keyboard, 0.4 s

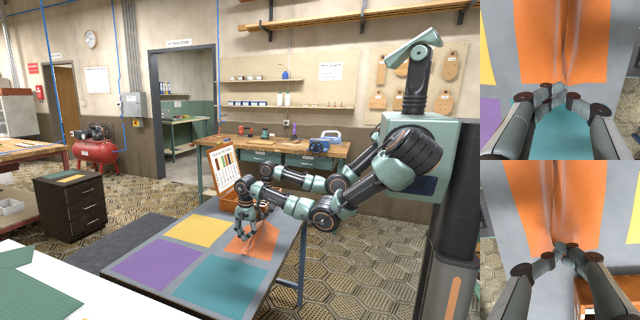R 114 574 1187, -6 100 -5, -91 -3 42, 0, tips 0 -4 145, 12 0 146, -12 9 143. L 21 574 992, 0 100 8, 90 3 -43, 0, tips 0 5 144, 12 -2 145, -12 -2 145. Base. Camera 1458, 0 24 97, 100 0 0

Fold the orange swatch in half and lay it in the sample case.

R> f8 L> d1 f5 w1 z8 thumb 0 31 9 index 0 -31 8 middle 0 -31 8
